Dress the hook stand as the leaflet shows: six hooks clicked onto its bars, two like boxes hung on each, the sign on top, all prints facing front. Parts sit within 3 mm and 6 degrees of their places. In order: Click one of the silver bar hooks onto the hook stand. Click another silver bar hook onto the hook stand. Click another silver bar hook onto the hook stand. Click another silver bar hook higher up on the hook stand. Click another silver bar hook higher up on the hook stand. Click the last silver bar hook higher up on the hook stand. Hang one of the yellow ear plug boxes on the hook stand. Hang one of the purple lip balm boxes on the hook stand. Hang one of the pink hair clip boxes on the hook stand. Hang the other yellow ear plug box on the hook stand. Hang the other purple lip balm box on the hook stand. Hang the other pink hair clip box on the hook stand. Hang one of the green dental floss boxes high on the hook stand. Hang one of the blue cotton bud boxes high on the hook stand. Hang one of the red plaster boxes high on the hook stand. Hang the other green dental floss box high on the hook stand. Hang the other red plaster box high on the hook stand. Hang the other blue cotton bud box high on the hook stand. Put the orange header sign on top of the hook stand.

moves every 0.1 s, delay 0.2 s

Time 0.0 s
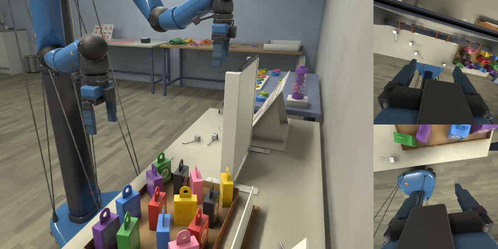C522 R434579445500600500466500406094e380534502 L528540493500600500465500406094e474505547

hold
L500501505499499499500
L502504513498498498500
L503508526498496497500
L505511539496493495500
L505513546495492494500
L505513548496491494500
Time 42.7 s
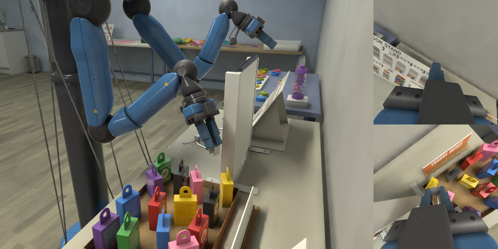C522 R517588433536584460426500433023e431584457 L587530535580558483492482402000e502566552

R507493552500483500500
R514493550500483498500
R519494545500485497500
R522497535500488496500
R522501524500491496500
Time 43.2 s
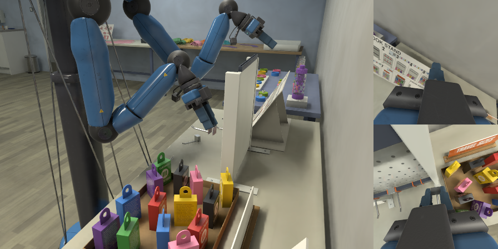C522 R521584463548584473453499412023e434584457 L587530535580558483492482402000e502566552

R518503510
R512503501
R506502498
R501501499
hold
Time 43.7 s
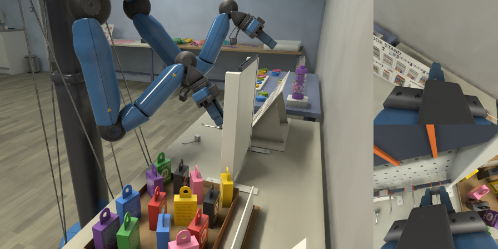C522 R529585468553582477460500408023e438584459 L587530535580558483492482402000e502566552

hold
hold
R495497503
R491496505
R498500502
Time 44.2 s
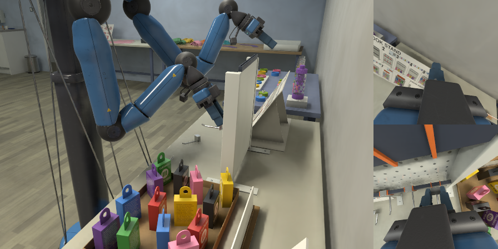C522 R528585469553582477460500409023e437584459 L587530535580558483492482402000e502566552

R508505497
R511506495
R509504496
R504502498
hold
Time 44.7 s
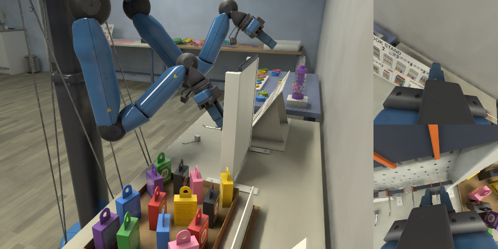C522 R530587468552582477460500409023e437584459 L587530535580558483492482402000e502566552

hold
hold
hold
hold
R501500500
R503500499500499500500
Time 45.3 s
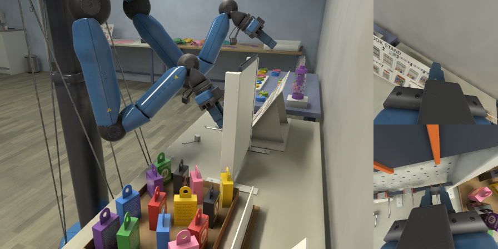C522 R531587468553582477460500408023e438584459 L587530535580558483492482402000e502566552

R505500498
R505500498
R505501498
R505501498
R504501499
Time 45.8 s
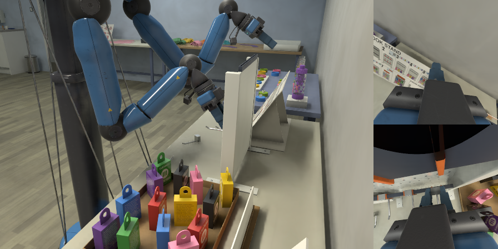C522 R533587467553582477460500408023e439584459 L587530535580558483492482402000e502566552

R501502500
R500502499
R499501498
R499501498
R500502499
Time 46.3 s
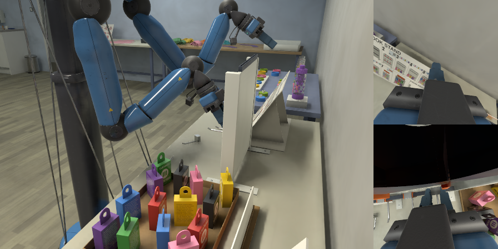C522 R534589466553582477460500408023e439584459 L587530535580558483492482402000e502566552

R500503500
R500503501
R500504501
R500505500
R500504500
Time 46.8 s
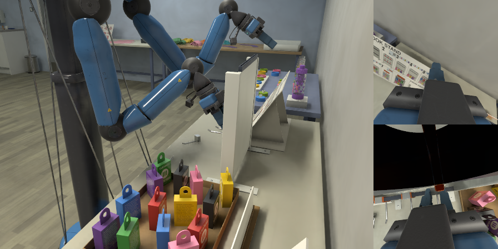C522 R534590466553582477460500408023e438584459 L587530535580558483492482402000e502566552

hold
hold
hold
R500501500500500500510
R500502500500500500508
R501499499
